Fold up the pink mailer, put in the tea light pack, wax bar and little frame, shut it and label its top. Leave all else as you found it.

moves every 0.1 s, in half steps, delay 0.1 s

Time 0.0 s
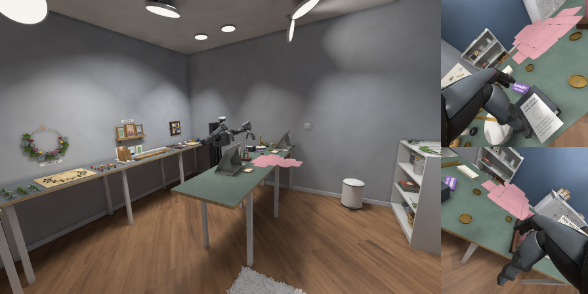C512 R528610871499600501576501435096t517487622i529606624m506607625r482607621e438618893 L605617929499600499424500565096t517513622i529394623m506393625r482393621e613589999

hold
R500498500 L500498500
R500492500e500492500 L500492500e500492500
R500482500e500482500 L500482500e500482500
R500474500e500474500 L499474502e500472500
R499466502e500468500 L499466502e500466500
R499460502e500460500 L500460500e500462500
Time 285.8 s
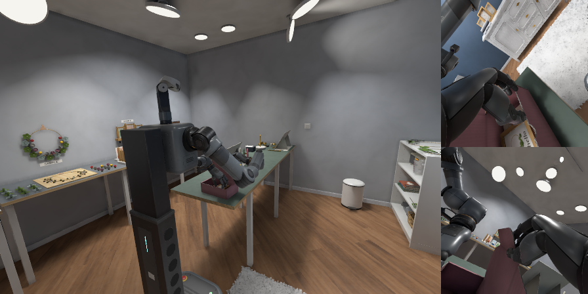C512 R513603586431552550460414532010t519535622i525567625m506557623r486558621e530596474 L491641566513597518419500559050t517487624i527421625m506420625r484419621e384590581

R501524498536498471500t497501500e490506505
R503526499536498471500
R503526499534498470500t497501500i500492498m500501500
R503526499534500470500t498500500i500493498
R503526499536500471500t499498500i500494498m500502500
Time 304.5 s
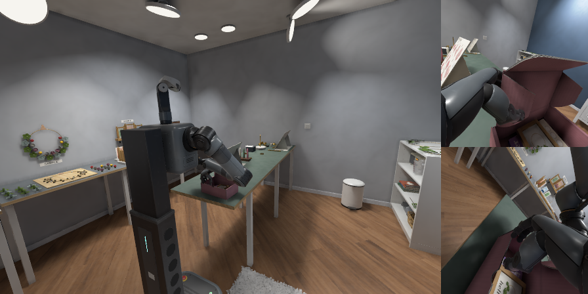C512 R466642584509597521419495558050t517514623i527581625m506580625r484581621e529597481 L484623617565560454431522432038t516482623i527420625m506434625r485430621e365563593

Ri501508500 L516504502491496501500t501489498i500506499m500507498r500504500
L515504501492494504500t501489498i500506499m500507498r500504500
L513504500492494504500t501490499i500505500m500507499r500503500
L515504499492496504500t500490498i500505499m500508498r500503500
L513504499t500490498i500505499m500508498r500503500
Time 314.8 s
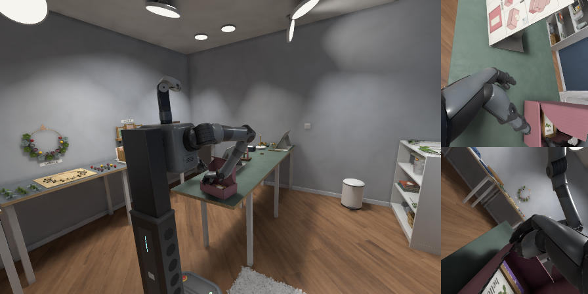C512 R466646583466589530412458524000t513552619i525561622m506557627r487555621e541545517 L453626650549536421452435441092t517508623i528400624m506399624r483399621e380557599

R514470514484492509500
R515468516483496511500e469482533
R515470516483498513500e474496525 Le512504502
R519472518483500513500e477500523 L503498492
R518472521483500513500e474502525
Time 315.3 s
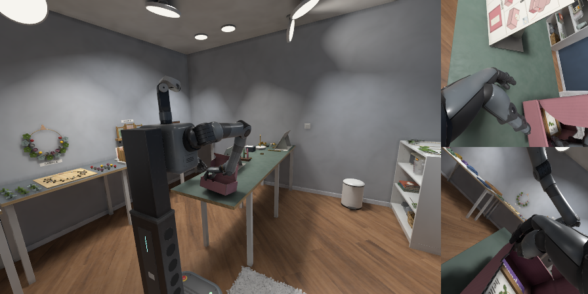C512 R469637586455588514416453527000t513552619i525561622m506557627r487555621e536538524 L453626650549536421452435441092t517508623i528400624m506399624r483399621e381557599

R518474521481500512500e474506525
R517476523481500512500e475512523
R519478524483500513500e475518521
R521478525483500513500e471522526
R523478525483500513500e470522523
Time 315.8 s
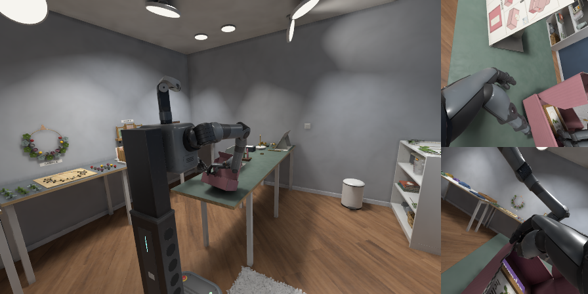C512 R473630593445583499422449536000t513552619i525561622m506557627r487555621e535541525 L453626650549536421452435441092t517508623i528400624m506399624r483399621e381556599

R523480525483500511500e470528525
R521484525485500512500e468532522
R512492515491500507500e471522521
hold
hold
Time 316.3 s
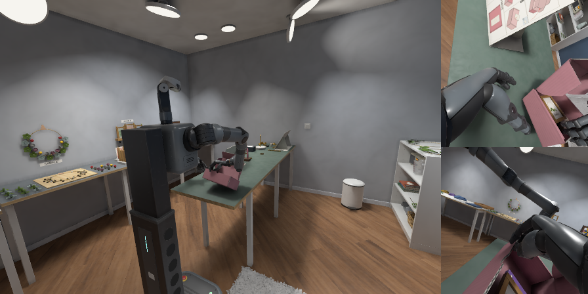C512 R477626598437577489427447543000t513552619i525561622m506557627r487555621e532548526 L453626650549536421452435441092t517508623i528400624m506399624r483399621e381556599

R503500497
R501502496503500499500
R495510485509500493500e499496504
R484520473517500487500e513492488
R483524466523500485500
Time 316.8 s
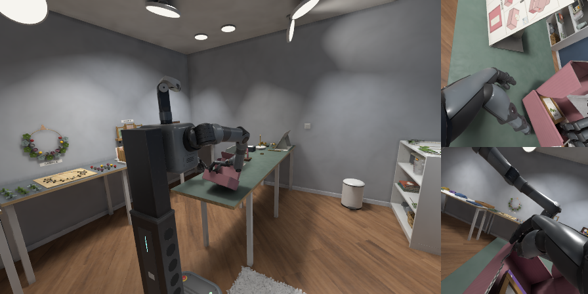C512 R476627596440580492425447540000t513552619i525561622m506557627r487555621e534548525 L453626650549536421452435441092t517508623i528400624m506399624r483399621e381556599

R483526466523500485500
R482528468523500485500
R481532470523500485500
R484532473523500485500
R486534474521500484500
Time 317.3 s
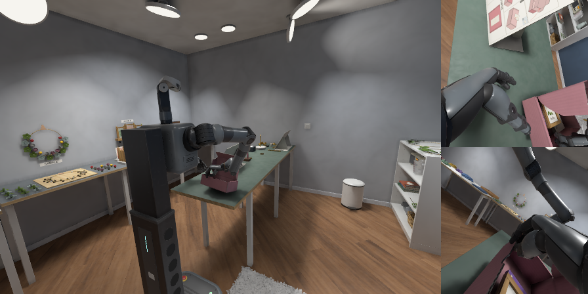C512 R470635588452587510418451530000t513553619i525561622m506557627r487555621e541547517 L453626650549536421452435441092t517508623i528400624m506399624r483399621e381556599

R488532474520500486500
R489530479519500488500
R492526482514500490500
R494522487512500491500
R495520490512500491500
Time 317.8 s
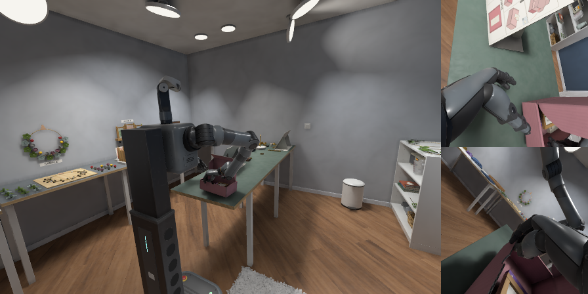C512 R467643583462590524412457523000t512553619i525561622m506557627r487555621e545553510 L453626650549536421452435441092t517508623i528400624m506399624r483399621e381556599

R496522488511500493500
R498520489511500493500
R497518490511500493500
R500512494
R501506496503500499500
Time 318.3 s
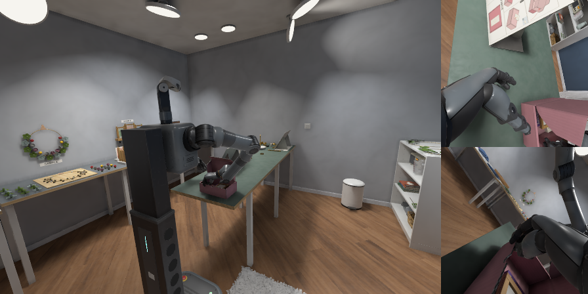C512 R465648581468589532410461518000t512553619i525561622m506558627r487555621e546559505 L453626650549536421452435441092t517508623i528400624m506399624r483399621e381556599

R503502499503500499500
hold
R501498498499502502500
R493486489493504506500
R487472483485504512500
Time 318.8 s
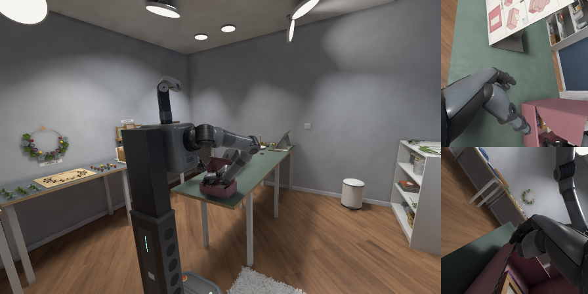C512 R465648581468589532410461520000t512553619i525561622m506558627r487555621e546560504 L453626650549536421452435441092t517508623i528400624m506399624r483399621e381556599

R488464481480504514500
R491464484477504515500
R494466487477502515500
R497466490477500515500
R503468497477500515500
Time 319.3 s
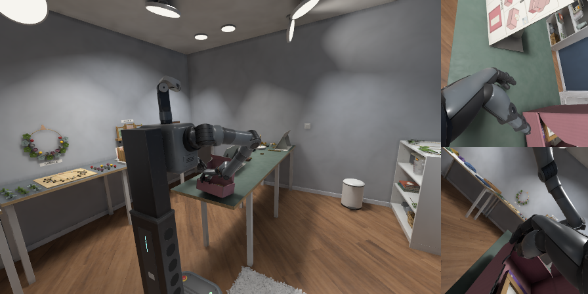C512 R462638577457589515417454531000t512553619i525561622m506557627r487555621e547552506 L453626650549536421452435441092t517508623i528400624m506399624r483399621e381556599

R507470505479500516500
R511472510479500516500e466468558
R514474514477500515500e463472559
R518476521477500515500e463486555
R520480527477500515500e462498550
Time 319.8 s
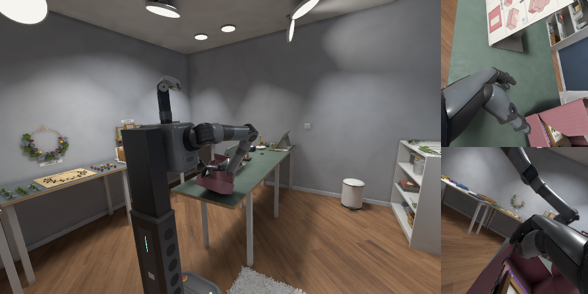C512 R463630578443582497424449541000t512553619i525561622m506558627r487555621e544543514 L453626650549536421452435441092t517508623i528400624m506399624r483399621e381556599

R523480530478500513500
R524480532478500513500
R526482535477500515500
R526486535477500515500
R526490535477500515500
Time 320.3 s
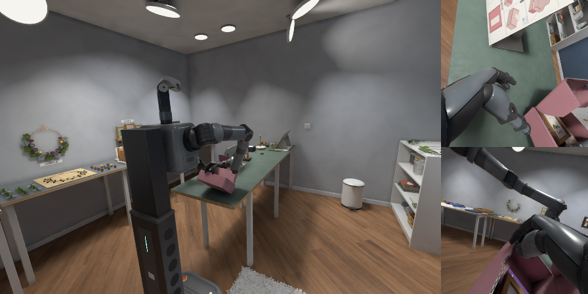C512 R469624587432571480432449552000t512553619i525561622m506557627r487555621e538544521 L453626650549536421452435441092t517508623i528400624m506399624r483399621e381556599

R526492533480500514500e455542535
R517496519488500509500e468534524
hold
hold
hold
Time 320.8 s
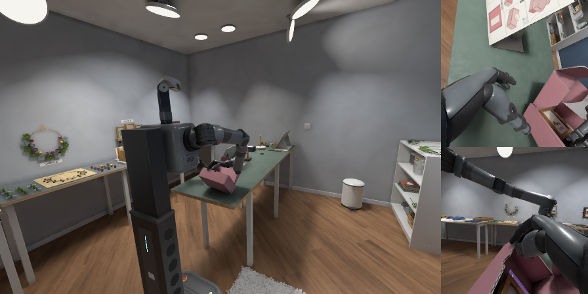C512 R472622592426562472436450558000t512553619i525560622m506558627r487555621e533552524 L453626650549536421452435441092t517508623i528400624m506399624r483399621e381556599

R503502499501500498500
hold
R498504489507500494500
R484510469517500487500
R475514457526500482500
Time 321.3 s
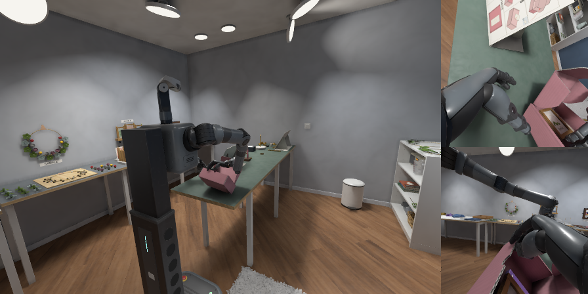C512 R471622591428565474434450556000t512553619i525560622m506558627r487555621e534550524 L453626650549536421452435441092t517508623i528400624m506399624r483399621e381556599

R472518454528500481500
R474520454528500481500
R475524457528500481500
R478528462528500482500
R481532465528500482500
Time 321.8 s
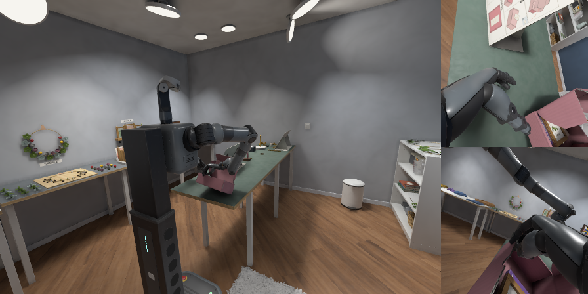C512 R464628580442581494425450543000t512553619i525560622m506558627r487555621e543545514 L453626650549536421452435441092t517508623i528400624m506399624r483399621e381556599

R486534474528500481500
R492536482528500481500
R497538490528500481500
R504542501528500481500
R512544515528500482500
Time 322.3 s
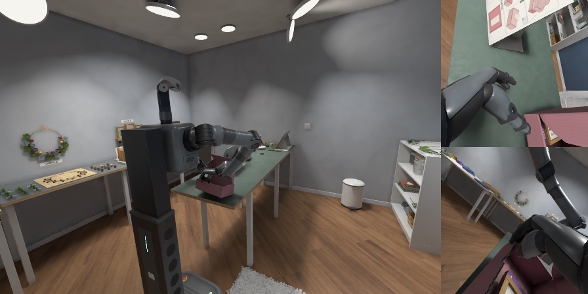C512 R461638575457589516416454531000t513553619i525561622m506557627r487555621e548552505 L453626650549536421452435441092t517508623i528400624m506399624r483399621e381556599

R517544523525500484500
R518538526523500485500
R514528520517498487500
R510518512511498493500
hold
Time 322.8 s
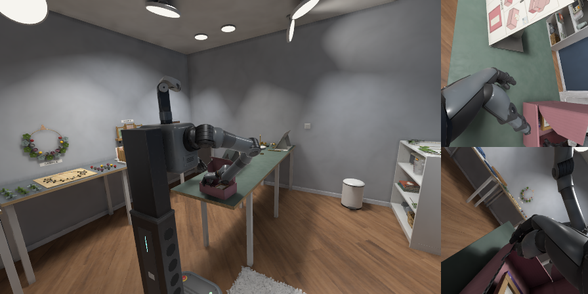C512 R465648582469589533410461522000t513553619i525561622m506557627r487555621e546562502 L453626650549536421452435441092t517508623i528400624m506399624r483399621e381556599

R503504499503500499500
hold
hold
Rt508521487i499492497m500485492r500501500
Rt505501498i500499500m500496495r499508500
R503500499502500501500t501477504i501508502m500509499r499514500
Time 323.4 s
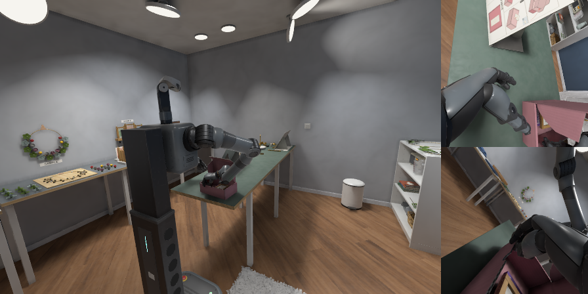C512 R465648582470589534410461522000t513553619i525561622m506558627r487555621e546563502 L453626650549536421452435441092t517508623i528400624m506399624r483399621e381556599

Rt499469504i501511502m500514499r499511499
Rt501468504i501511502m500514499r499510500
R501504498t504483501i501508501m500513498r499506500
Rt504495500i500502500m500509498
Rt502501500i500499500
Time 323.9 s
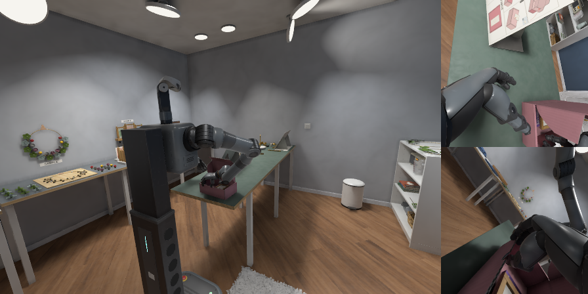C512 R465648582470589534410461521037t516520623i526574625m506573624r485571621e546563501 L453626650549536421452435441092t517508623i528400624m506399624r483399621e381556599

hold
Rm500501501
hold
Rm500499501
R503502499m500499501
Rm500498501
R501494498m500498501
R500484496503500499500m500498501
R500476496503500497500
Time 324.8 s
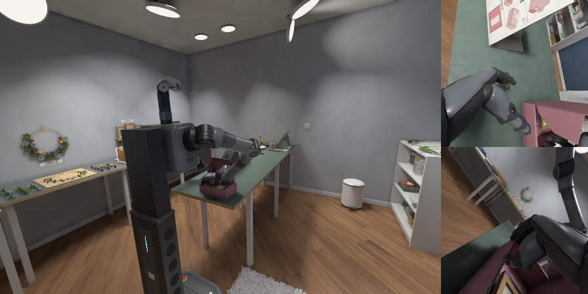C512 R465648582470589534410461521035t517521623i526572625m506574625r485572621e546563501 L453626650549536421452435441092t517508623i528400624m506399624r483399621e381556599

R501472496503500497500m500499500
R500472494505500498500
R496474488508500495500
R488478481512500491500
R482484472514500490500
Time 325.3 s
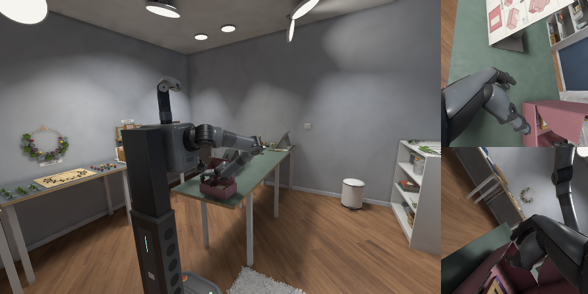C512 R464640581473588539409464520035t517521623i526572625m506573625r485572621e549559498 L453626650549536421452435441092t517508623i528400624m506399624r483399621e381556599

R476494466517500489500
R470502459517500487500
R476504466512500490500
R489504483506500496500
hold
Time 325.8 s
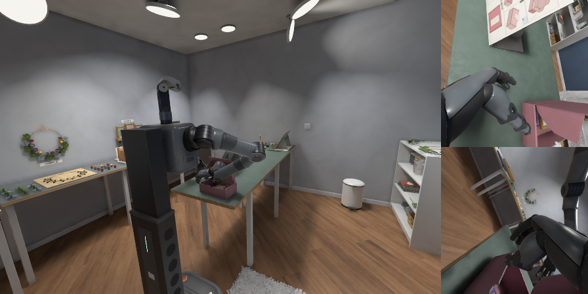C512 R457637573482585550405471515035t517521623i526572625m506573625r485572621e550566487 L453626650549536421452435441092t517508623i528400624m506399624r483399621e381556599

hold
hold
hold
hold
R501500498
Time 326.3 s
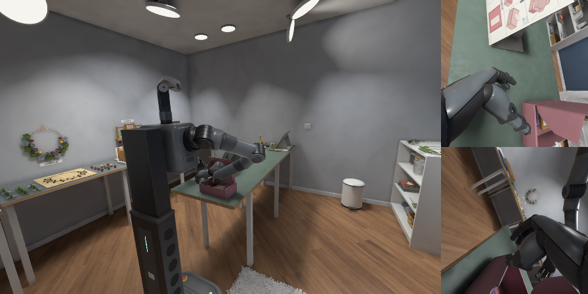C512 R457637572483584551405471515035t517521623i526572625m506573625r485572621e550567486 L453626650549536421452435441092t517508623i528400624m506399624r483399621e381556599

hold
hold
hold
R540498472487512512500t500494500i501506500m500506499r499506500 L494496483517518489500t500494500i499507500m500506500r501506500
R577494447472522524500t500488500i501511500m500511499r499512500 L487494472534534478500t500488500i499512500m500512500r501512500
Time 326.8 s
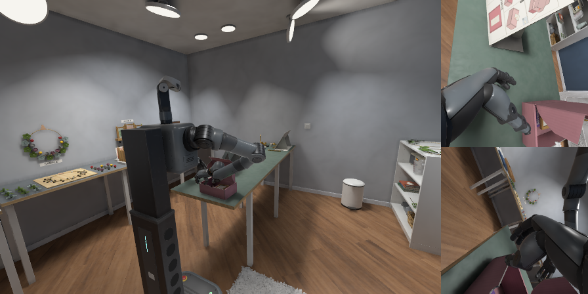C512 R457637572482585550406471516035t517521623i526572625m506573625r485572621e550567486 L453626650548537420450437441092t517508623i528400624m506399624r483399621e381556599

R594492436466526530500t500484500i501516500m500516500r499514500 L483494464540538472500t500488500i499513500m500513500r501512500
R593492438466528530500t500487500i501512500m500512500r499512500 L483494464540538472500t500490500i499513500m500512500r501512500
R592494446470524525500 L482496468539538474500t500489500i499506500m500511500r501510500
R594494453475518521500r500504500 L483496470539540474500t500495500i499505500m500505500r500505500
R599492462483512513500i500501500e508436495 L483498470538540471500t500496500m500504500r500504500
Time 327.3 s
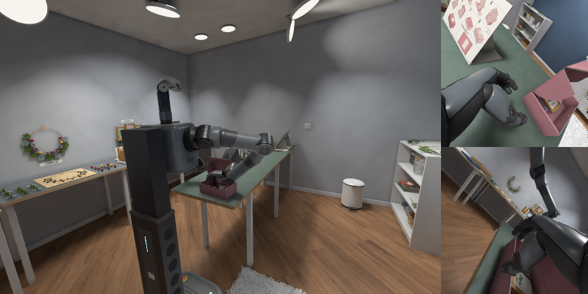C512 R481634555469590530423458548069t517504623i527589625m506590624r484589621e556552468 L447625642532556424418475448056t517490624i527417625m506418624r484417621e371558596

R603490468489506507500e506438502 L483498466538540471500t500501500i500501500m500500501
R604488477494504504500 L481496465539538474500t500491499i500505500m500503500e473508488
R605490485496506505500 L481496465539538474500t500499500i500501500m500501500e474506488
R602490506493518512500 L482494468538540471500t500494500i500504500m500503500e478510485
R595492526488532521500 L483498466537540473500t500502500i500499500m500499500e478510485
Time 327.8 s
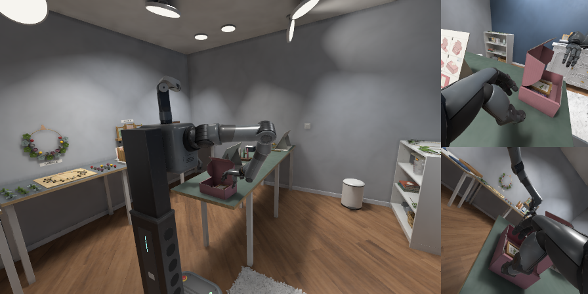C512 R508630548465590526430457557070t517503623i527590625m506590624r484590621e556537462 L441625634524575439403514479048t517485624i526421625m506420625r484420621e363559593

R580496544484542526500 L483498466539538474500m500499500
R564498553483548528500 L481498463539538474500i500498500
R557500555483550530500 L482500462540540472500
R552500555485550531500 L485502454538540471500
R551500559485550529500 L491502443537540473500
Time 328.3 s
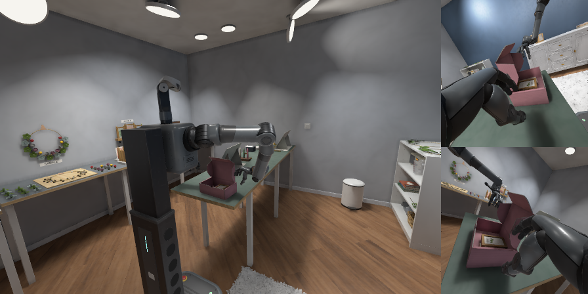C512 R527628561453583530472455585070t517503623i527590625m506590624r484590621e557539463 L436625625527588461411538525050t517486623i527420625m506420625r484420621e355560589

R547502562483550528500 L501506432537536475500e465494479
R532502563487544523500 L521510418525526484500
R513502558491536518500 L543516407514514492500
R488504549495520509500 L558518406507504498500
R475504540497508501500 L563516410506500502500
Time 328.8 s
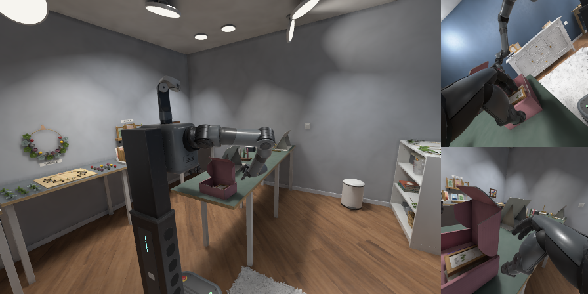C512 R533627577449577539516464592070t517503623i527590625m506590624r484590621e557545466 L441627605534591476427542554050t517486623i527420625m506420625r484420621e347559584

R479506533 L559512426507500505500e495500496
R488508527 L554510445509500505500e499494502
R480508527499500497500 L554510456511498506500
R489506517e469610469 L565510449514498509500
Re475576480 L577508441519498511500
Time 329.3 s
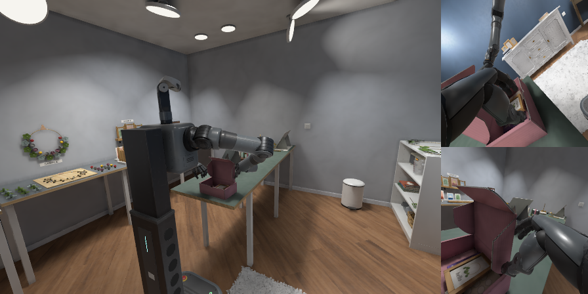C512 R521626586450577539517465592070t517503623i527590625m506590624r484590621e555555465 L455630588530594483425534556050t517486623i527420625m506420625r484420621e350560586

L587508438523498513500
L590508439523498513500
L590510441524496511500
L585512442524496511500
L574514448522496510500
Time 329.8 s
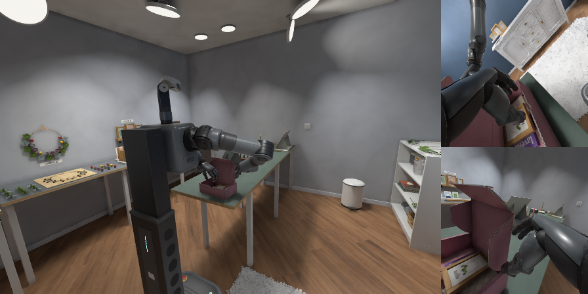C512 R523627585451578539518465592070t517503623i527590625m506590624r484590621e554559462 L477632573519598504421513560050t517486623i527420625m506420625r484420621e367565593

L562520459518498509500
L542530473511498504500
L522540487506498502500
L508546495
L503544499
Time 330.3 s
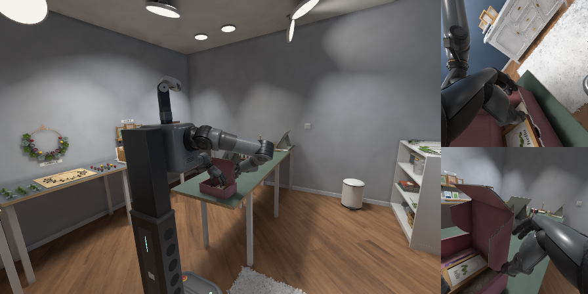C512 R523627585451578539518465592070t517503623i527590625m506590624r484590621e554559462 L488639566513598516419502559050t517486623i527420625m506420625r484420621e383577590

L501534498
hold
Li500498501
hold
Li500497501
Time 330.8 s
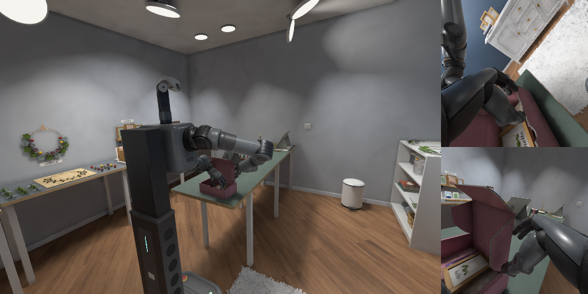C512 R523627584451578539518465592070t517503623i527590625m506590624r484590621e554559463 L489642565516598515420504559050t517487623i526422624m506420625r484420621e383580589

L499520502502500505500
R507508505 Li500496501
R504508506
R505508504 Li500495501
hold
hold
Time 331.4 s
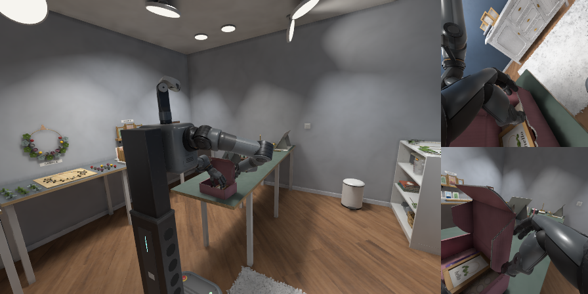C512 R522627585451578539518465592070t517503623i527590625m506590624r484590621e553560462 L489642565516598515420504559050t517487623i526422625m506420625r484420621e383579589

Li500494501
R493508506499496504500e474570495
R478506507495500507500e446620478
R482506504495504507500e434634471
L500522500i501493500
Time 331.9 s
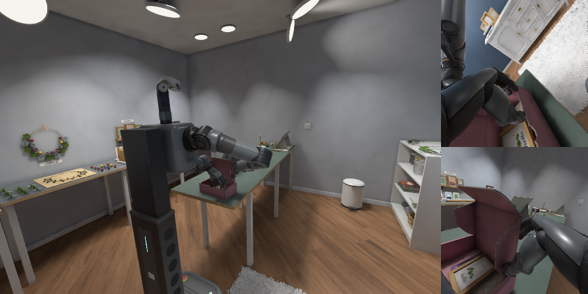C512 R518626586449577538520467592070t516503623i527590625m506590624r484590621e551567460 L489642566516598515420504560050t517487623i526422625m506420625r484420621e383579589

R506504500499500502500
hold
Li501493501
R503506503501498503500t500506500i500496500m500495500r500496500
R499504504502500505500i500495500 Li501492501
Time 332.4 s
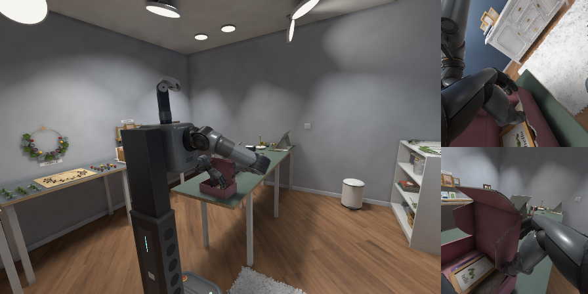C512 R518626586450577539522468592070t516503623i527590625m506590624r484590621e547573456 L489642566516598515420504559050t517487623i526421624m506420625r484420621e383579589

R496504505501500509500t500506500i500495500m500495500r500495500
R495504507501500509500t501505500i500495500m500495500r500495500
R495504507501502509500t501505500i500495500m500495500r500495500
R496504505501502509500t501505500i500495500m500495500r500495500
R496504505501502509500t501500500i500495500m500495500r500495500 Li501491501
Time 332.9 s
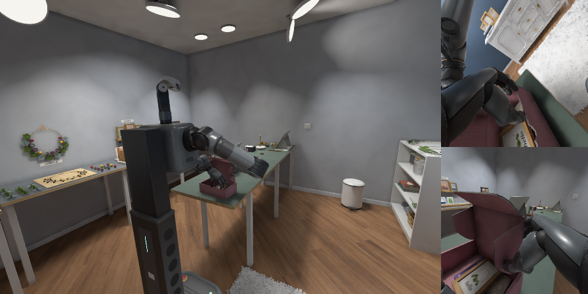C512 R515625587446573541527469591054t517511623i527581625m506581624r484582621e545577456 L488642566516598515420504559050t517487623i526421625m506420625r484420621e383579589

R498504506501502509500t500498500i500501500m500495500r500495500
R500504506501502509500i500502500m500495500r500495500
R500504504501502509500m500495500r500495500
R502506505498502510500m500495500r500495500
R504506506499502508500m500495500r500495500 Li501491500
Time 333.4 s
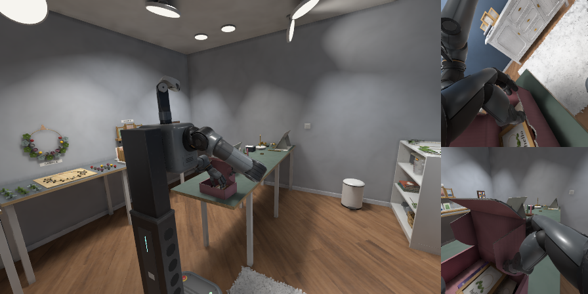C512 R514624588443569544533470590052t516509623i527581625m506574624r485575621e542581455 L488642566516598515420504559050t517487623i526421625m506420625r484420621e383579589

R504506508499502508500m500495500r500495500
R502506505499504508500m500495500r500495500 Li501490500
R504506506499504508500m500495500r500494500
R506506507499502508500m500495500r501494500
R506508507499502508500m500495500r501494500
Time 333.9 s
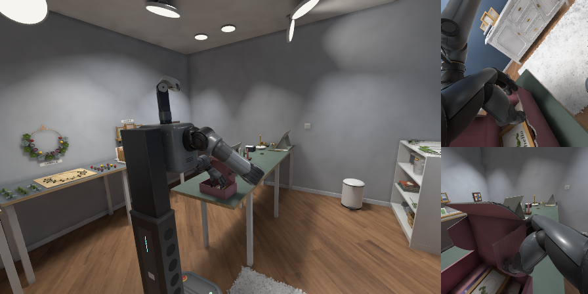C512 R513624590440565546539474588048t516509623i527581625m506566625r486566621e539585455 L488642566516598515420504559050t517487623i527420625m506420625r484420621e382579589

R506508507498502510500m500495500r501494500
R507508505498504510500m500495500r501494500
R507508505499504508500t501507500i500498500m500499500r500503500
R507510505499502508500t502523498i499489499m500497498r499506500
R506510507499502508500t503537493i499481497m500493496
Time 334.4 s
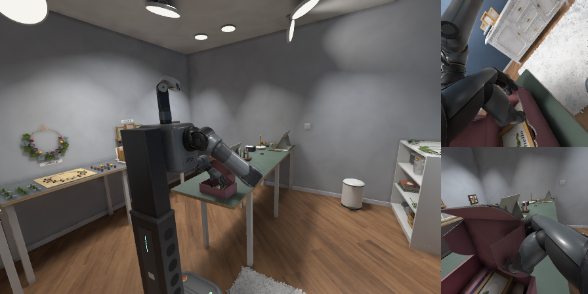C512 R514624592437561548545478587043t516511623i527580625m506561625r486561621e537588456 L488642566516598515420504559050t517486623i527420624m506420625r484420621e382579589

R508510507497502508500t503536490i499481496m500490495 Li501490501
R509510505495504507500t501517495i499491498m500490496
R509510503495504507500t501513496i499491498m500482494r500495500
R508510503497504508500t500506499i500494499m500484495r501490500
R508512503497502508500t500510497i499493498m500483494
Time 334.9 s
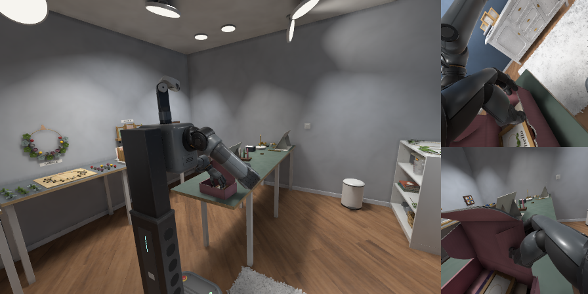C512 R514624593436559549550483585003t518538620i525560622m506554623r486563621e535591457 L488642566516598515420504559050t517486623i527420625m506420625r484420621e382579589

Rt501515494i500493498m500484493 Li501490500
R504514501497500501500t501520491i499492497m500483491
Rt502522490i499492497m500483490
Rt502524490i499490497m500480490r500499500
R501512498501496498500t501515495i499493498m500487495
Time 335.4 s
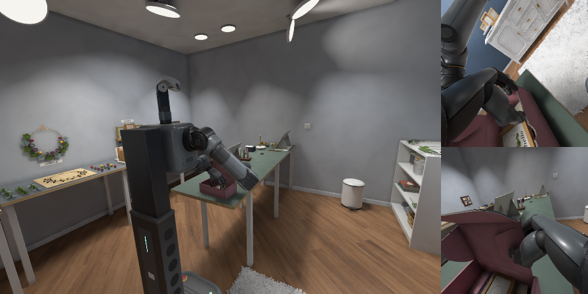C512 R515623594436558550552485584001t518537620i525557621m506552624r487556621e533592457 L488642566516598515420504560050t517487623i527420625m506420625r484420621e382579589

R496510494504488489500t500503499i500499499m500498499
R493508489508482479500t500500499i500501499m500501499r500502500 Lt500500501
R495504483507480475500t500499499i500502500m500502499r500503500 Li501490500
R501502481505480474500t500498499i500502500m500502499r500504500
R508504479503482475500t500498500i500502500m500502499r500503500 Lt500500499
